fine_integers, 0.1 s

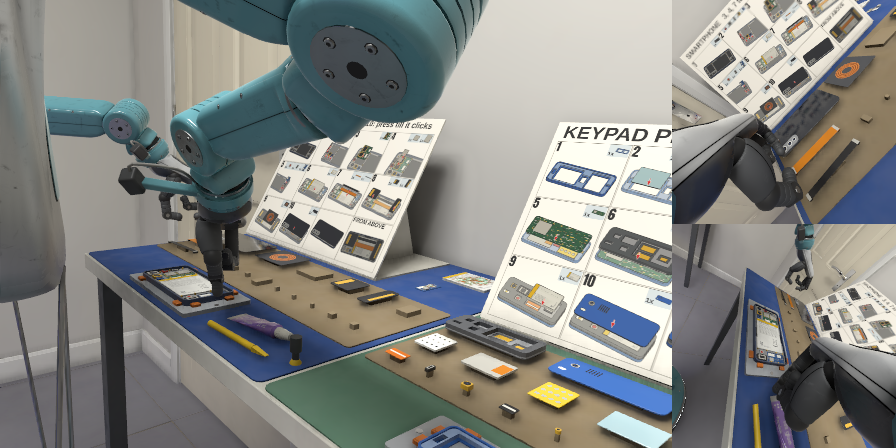R 314 -88 42, 0 0 -100, 58 81 0, 0, tips 21 44 80, 17 47 124, 6 44 74. L 445 316 45, 1 0 -100, -100 8 -1, 12, tips 17 -27 106, 18 -64 108, 6 -43 73. Base. Camera 24 -680 252, 61 77 -19, 78 -62 4
31424,-8757,4183,-9644,-29885,-9,0,2073,4432,8010,1734,4689,12422,585,4375,7446,44531,31630,4535,-21197,23074,-131,1188,1711,-2702,10630,1762,-6435,10804,597,-4345,7323,0,0,0

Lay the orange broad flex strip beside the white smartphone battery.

31383,-8949,4138,-9457,-29938,-59,0,2066,4436,8003,1696,4828,12489,584,4375,7435,45743,33015,3856,-22085,22240,-122,1054,1724,-2728,10631,1765,-6302,10759,591,-4364,7357,-8,-5,-1
